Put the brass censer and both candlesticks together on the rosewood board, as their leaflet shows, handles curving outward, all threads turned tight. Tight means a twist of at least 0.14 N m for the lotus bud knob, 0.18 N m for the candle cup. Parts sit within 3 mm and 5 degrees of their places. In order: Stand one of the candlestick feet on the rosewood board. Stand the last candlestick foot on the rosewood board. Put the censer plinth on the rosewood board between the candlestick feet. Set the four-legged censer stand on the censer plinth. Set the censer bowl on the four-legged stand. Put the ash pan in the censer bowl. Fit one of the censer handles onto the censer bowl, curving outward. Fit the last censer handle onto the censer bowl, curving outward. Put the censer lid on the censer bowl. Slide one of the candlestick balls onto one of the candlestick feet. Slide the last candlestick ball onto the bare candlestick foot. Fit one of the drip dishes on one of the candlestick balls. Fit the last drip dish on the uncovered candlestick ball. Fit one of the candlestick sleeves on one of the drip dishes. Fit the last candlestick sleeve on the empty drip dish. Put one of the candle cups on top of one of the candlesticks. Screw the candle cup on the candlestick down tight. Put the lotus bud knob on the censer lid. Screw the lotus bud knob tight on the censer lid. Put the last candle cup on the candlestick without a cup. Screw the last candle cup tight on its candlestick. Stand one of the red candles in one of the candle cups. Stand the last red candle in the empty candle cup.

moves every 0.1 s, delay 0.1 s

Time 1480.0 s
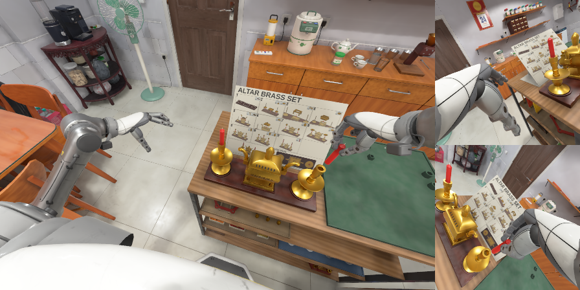C550 R587591323502600505481495598007t517539634i525560635m507564635r489546560e643495239 L448617358544589512445538426104t509510633i525388635m506387635r489387631e383621261

R498505498500499501500t495510497e500502505
Rt495510497
Rt495509497
Rt495509497
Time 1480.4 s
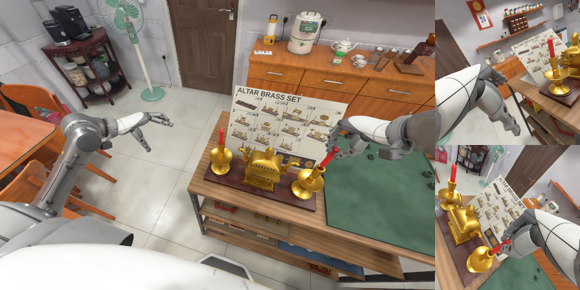C550 R585593322501600505479496598007t517539634i525560635m507564635r489546560e642496241 L448617358544589512445537426104t509510633i525388635m506387635r489387631e382621261

Rt495510497
Rt495510497
Rt495510497
Rt495510496
Rt495509496
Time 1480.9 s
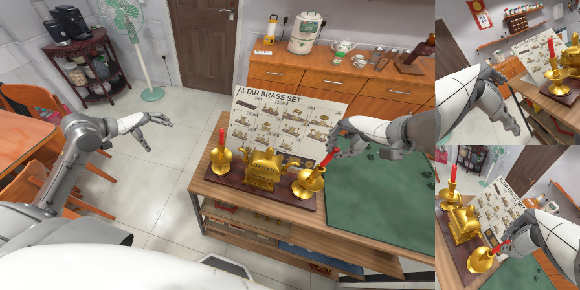C550 R585593322501600505479496598007t517539634i525560635m507564635r489546560e642496241 L448617358544589512445537426104t509510633i525388635m506387635r489387631e382621261

Rt495509497
Rt495509497m500493497
R501500499t495509497
Rt495510497
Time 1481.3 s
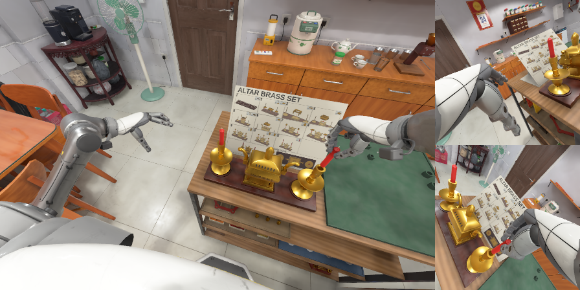C550 R585593322501600505479496598007t517539634i525560635m507564635r489546560e642496241 L448617358544589512445537426104t509510633i525388635m506387635r489387631e382621261

R501500499t495510497
Rt495510497
Rt495510497
Rt495510497
R500500498t495510497
R499503497499500500500t495510497
R499505497t495510497
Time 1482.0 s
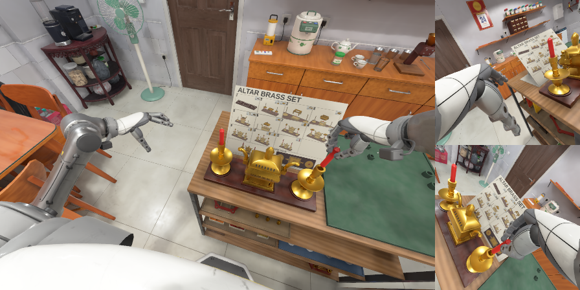C550 R585594322501600505479496598007t517539634i525560635m507564635r489546560e642496241 L448617358544589512445537426104t509510633i525388635m506387635r489387631e382621261

R499505498499501500500t495510497
R500505498t495510497e504508503
R500505499t495510497e505510502
R500504499t495510496e505510502
